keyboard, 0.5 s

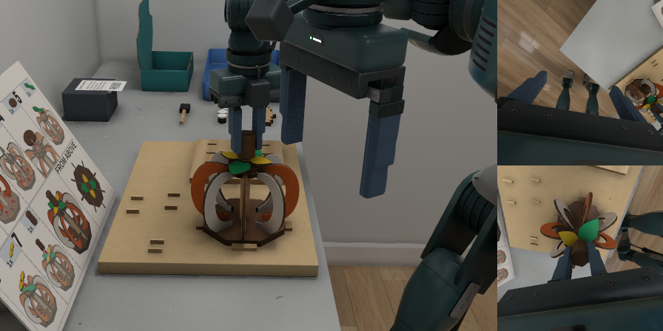R 6 386 867, 0 100 0, 91 0 42, 26. L 78 225 484, 0 100 0, -50 0 87, 110. Base. Camera 563, 1 44 90, 100 -2 0

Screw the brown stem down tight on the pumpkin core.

R> z17
